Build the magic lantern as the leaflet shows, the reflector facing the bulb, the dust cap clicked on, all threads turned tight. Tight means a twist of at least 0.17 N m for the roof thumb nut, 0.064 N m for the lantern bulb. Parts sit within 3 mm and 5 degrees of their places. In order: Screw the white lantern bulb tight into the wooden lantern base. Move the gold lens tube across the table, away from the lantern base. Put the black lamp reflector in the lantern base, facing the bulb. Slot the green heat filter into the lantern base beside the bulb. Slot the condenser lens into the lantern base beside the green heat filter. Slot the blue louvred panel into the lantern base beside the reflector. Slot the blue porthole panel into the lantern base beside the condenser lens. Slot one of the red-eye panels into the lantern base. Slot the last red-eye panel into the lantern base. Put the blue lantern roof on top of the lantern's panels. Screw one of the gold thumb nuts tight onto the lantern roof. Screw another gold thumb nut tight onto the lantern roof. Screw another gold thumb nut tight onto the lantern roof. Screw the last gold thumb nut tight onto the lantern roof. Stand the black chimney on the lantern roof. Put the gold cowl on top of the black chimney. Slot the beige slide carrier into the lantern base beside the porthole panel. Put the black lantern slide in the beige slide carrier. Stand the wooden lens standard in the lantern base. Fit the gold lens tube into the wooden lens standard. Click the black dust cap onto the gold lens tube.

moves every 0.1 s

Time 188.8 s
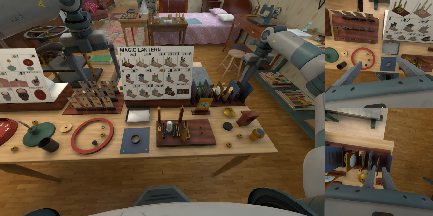C549 R629617405500600500600500503024e631555320 L435578359500600500597500526128e369529308

R497514497500499499500
R497521497
R498522498
R499516498
hold
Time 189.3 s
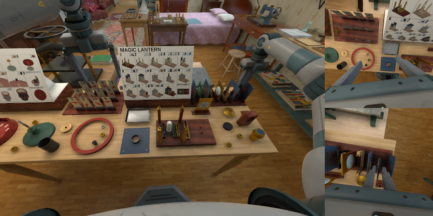C549 R629625405501600500600499504024e631558319 L435578359500600500597500526128e369529307

R499502499
hold
R499499499501500500476
hold
hold
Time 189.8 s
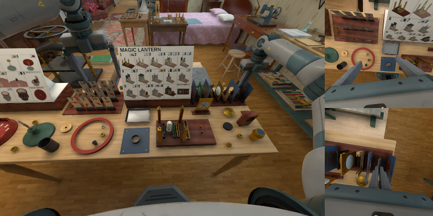C549 R629625405501600500600499504005e632559319 L435578358500600500597500526128e369529308

hold
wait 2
R499483498
R499466498
R499443499500500500500
R498428498
